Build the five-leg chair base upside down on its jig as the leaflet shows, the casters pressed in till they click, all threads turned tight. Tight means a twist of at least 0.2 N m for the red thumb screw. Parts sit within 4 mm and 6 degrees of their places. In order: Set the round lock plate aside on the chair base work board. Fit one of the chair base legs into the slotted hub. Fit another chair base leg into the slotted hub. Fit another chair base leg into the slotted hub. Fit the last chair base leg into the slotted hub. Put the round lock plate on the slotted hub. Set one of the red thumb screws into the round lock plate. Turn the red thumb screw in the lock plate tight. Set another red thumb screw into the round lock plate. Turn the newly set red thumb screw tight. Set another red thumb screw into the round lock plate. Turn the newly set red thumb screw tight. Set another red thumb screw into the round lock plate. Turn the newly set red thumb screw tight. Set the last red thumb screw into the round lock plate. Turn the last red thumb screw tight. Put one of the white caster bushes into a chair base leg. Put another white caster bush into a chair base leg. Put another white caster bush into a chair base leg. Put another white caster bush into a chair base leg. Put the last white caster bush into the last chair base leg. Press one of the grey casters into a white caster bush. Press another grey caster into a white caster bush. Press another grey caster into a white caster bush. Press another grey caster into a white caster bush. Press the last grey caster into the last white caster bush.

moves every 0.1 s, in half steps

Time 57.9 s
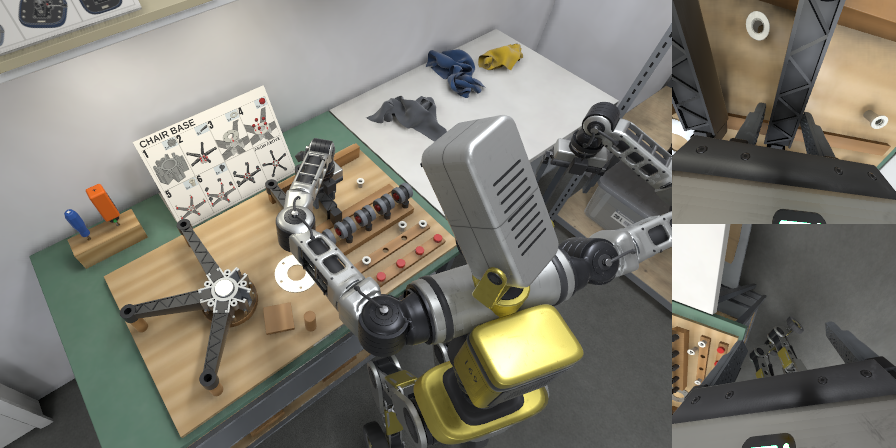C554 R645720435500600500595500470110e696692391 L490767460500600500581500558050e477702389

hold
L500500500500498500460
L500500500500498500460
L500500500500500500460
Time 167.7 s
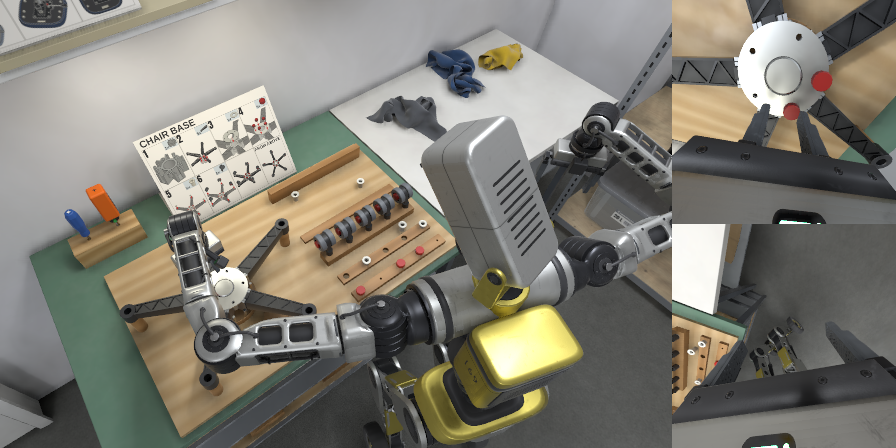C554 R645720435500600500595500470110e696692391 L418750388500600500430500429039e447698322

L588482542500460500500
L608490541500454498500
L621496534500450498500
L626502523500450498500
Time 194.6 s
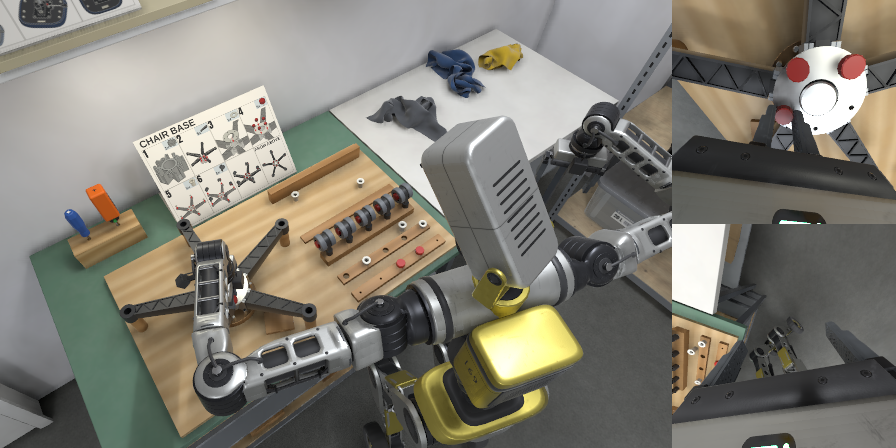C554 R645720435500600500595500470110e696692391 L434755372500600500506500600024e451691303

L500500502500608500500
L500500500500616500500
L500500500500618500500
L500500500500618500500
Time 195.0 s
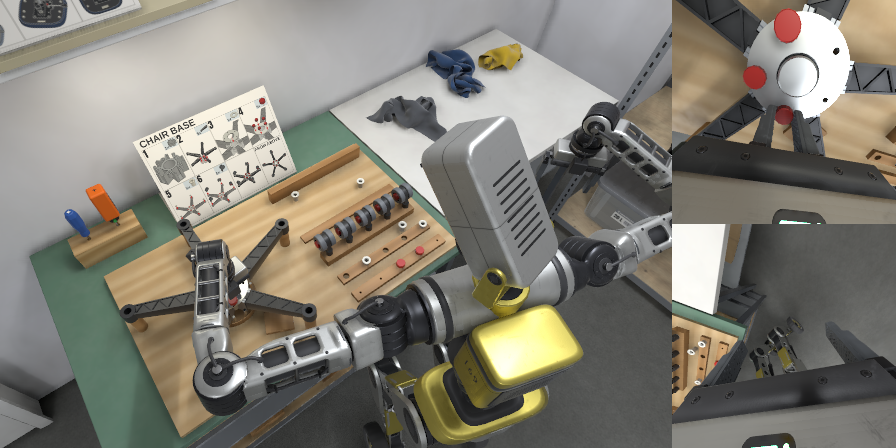C554 R645720435500600500595500470110e696692391 L434755372500600500574500568024e451691303

L500500500500618500500
L500500500500618500500e498506500
L500500500500616500500
L500500500500616500500
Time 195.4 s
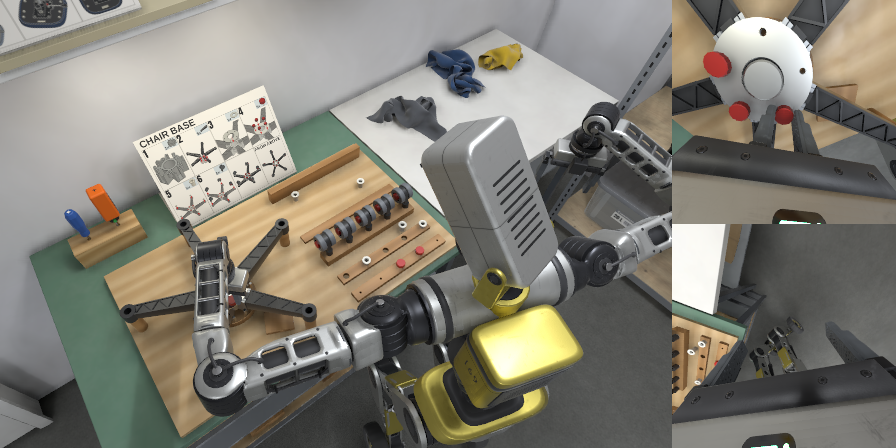C554 R645720435500600500595500470110e696692391 L434755372500600500599500485024e451691303

L500500500500618500500
L500500500500618500500
L498500500500618500500
L498500500500618500500
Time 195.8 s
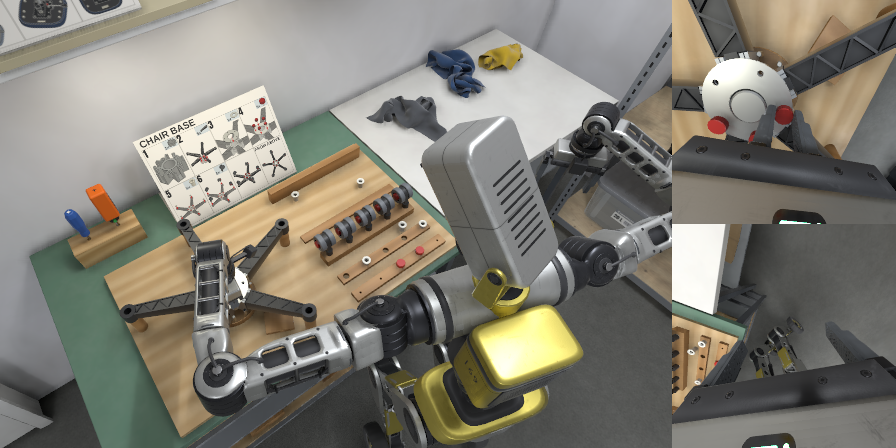C554 R645720435500600500595500470110e696692391 L434755372500600500540500408024e451691303

L498500502500616500500
L498500502500616500500
L498500502500618500500
L498500502500618500500
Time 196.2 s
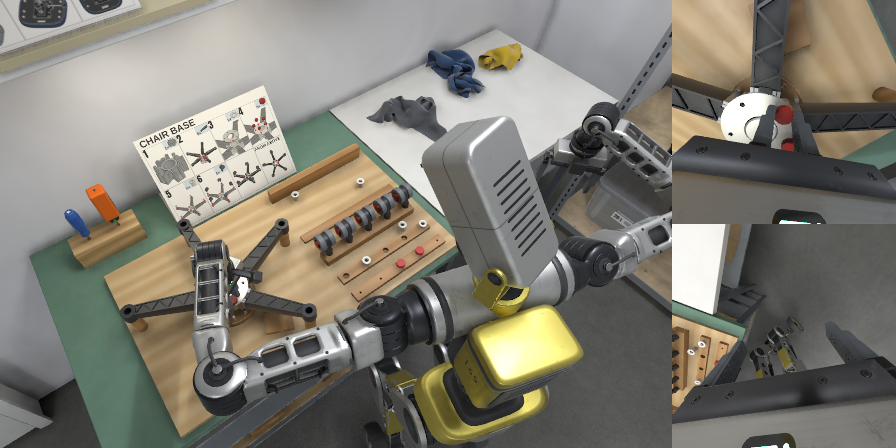C554 R645720435500600500595500470110e696692391 L434755372500600500463500407024e451691303

L498500502500612500500e498506500
L498500502500586500500
L498500502502558500500
L500500502502530500500
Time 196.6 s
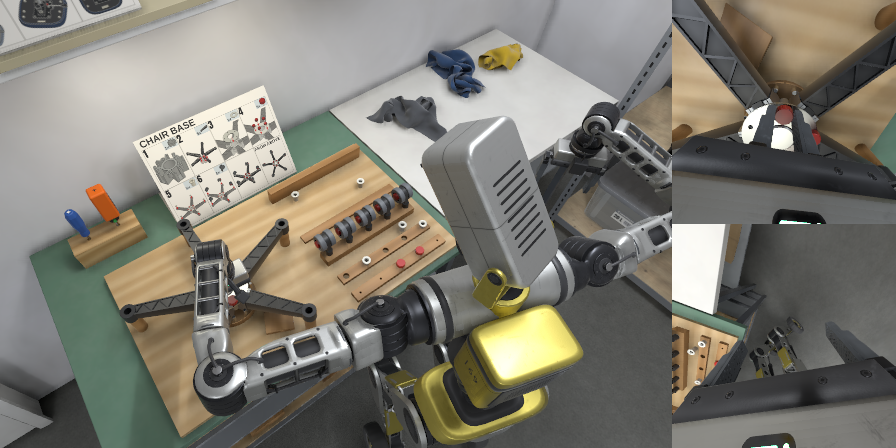C554 R645720435500600500595500470110e696692391 L434755372500600500413500451024e451691303

hold
hold
L500500502500500500510
L498500502500500500508
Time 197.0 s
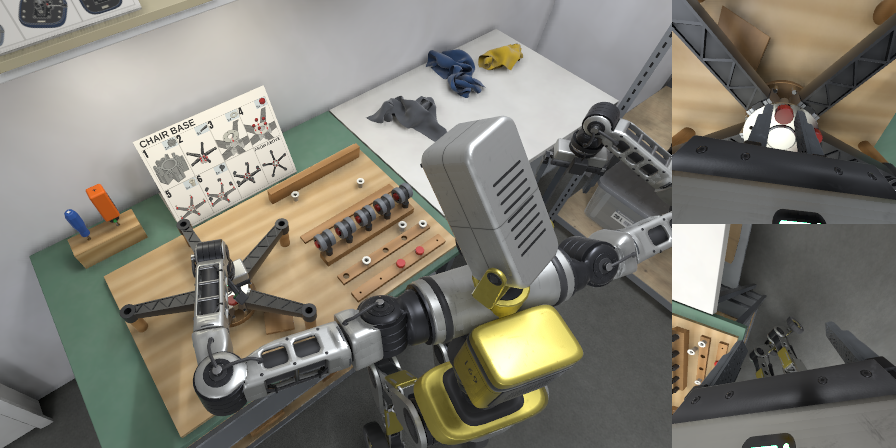C554 R645720435500600500595500470110e696692391 L434755372500600500412500453033e451691303

hold
hold
L502500500500494500500
L502500500500470500500
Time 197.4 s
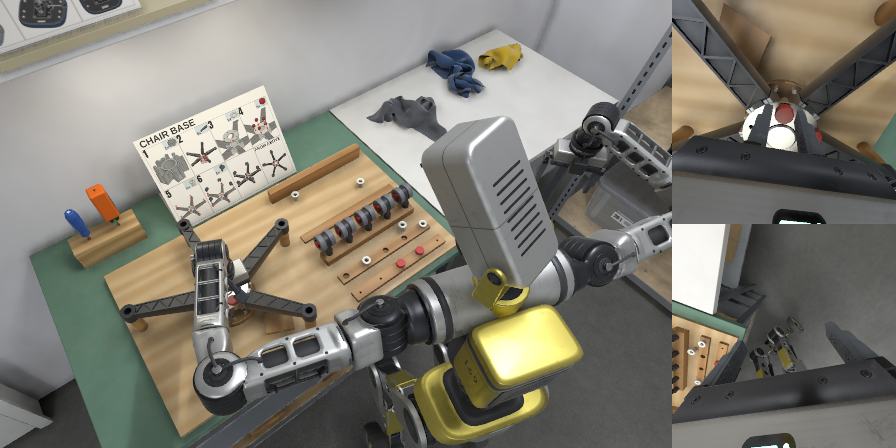C554 R645720435500600500595500470110e696692391 L434755372500600500414500449032e451691303

L500500500500440500500
L500500500500412500500
L500500500500394500500
L500500498500386500500
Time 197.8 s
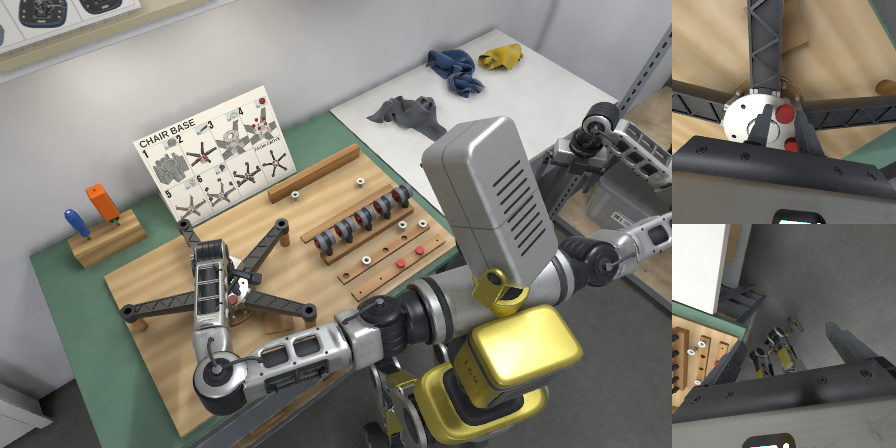C554 R645720435500600500595500470110e696692391 L434755372500600500467500405032e451691303

L500500498500382500500
L500500500500382500500
L500500500500382500500
L500500500500382500500e498506500
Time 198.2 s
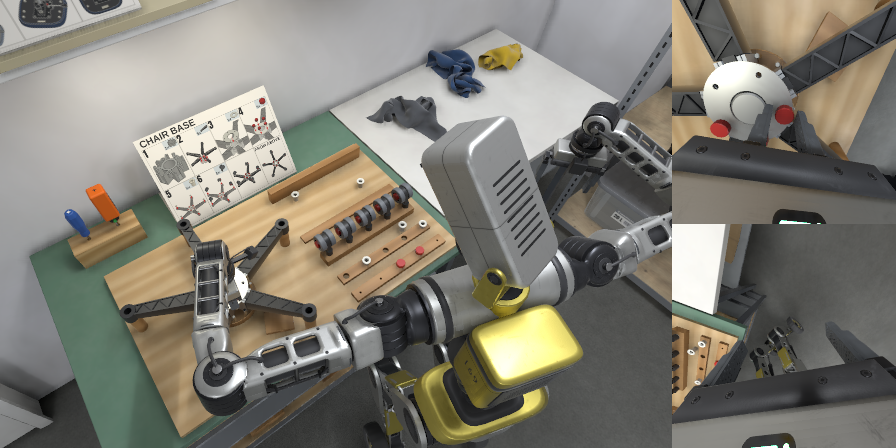C554 R645720435500600500595500470110e696692391 L433755372500600500554500416032e451690303

L500500500500384500500
L500500500500384500500
L500500500498382500500
L500500500500382500500
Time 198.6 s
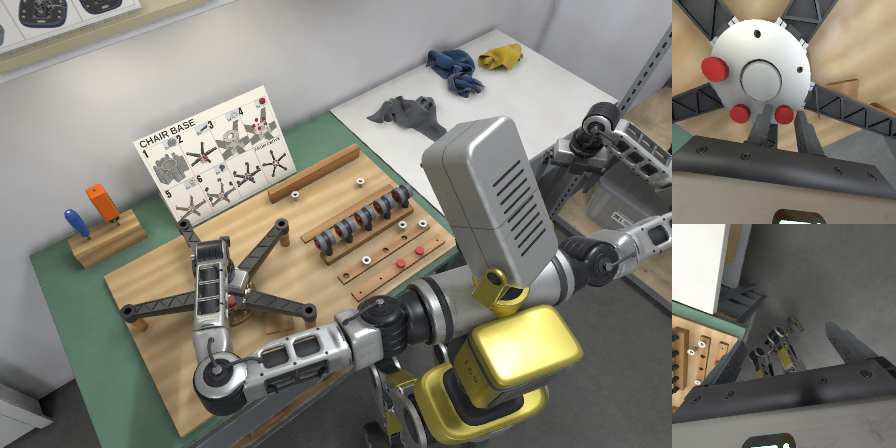C554 R645720435500600500595500470110e696692391 L434755372500600500599500490032e451691303

L500500500500384500500
L500500500500384500500
L500500500500382500500
L500500500502382500500
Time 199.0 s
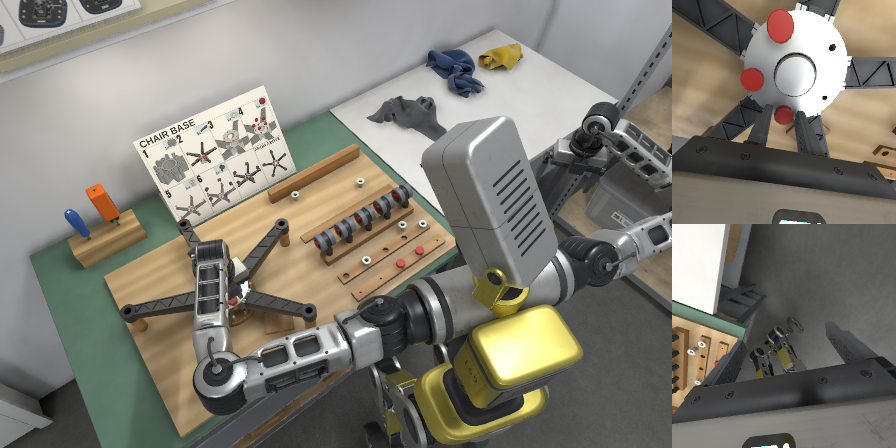C554 R645720435500600500595500470110e696692391 L434755372500600500578501563032e451691303

L500500500502384500500
L500500500500384498500e498506500
L500500500500388498500
L500500500500412500500
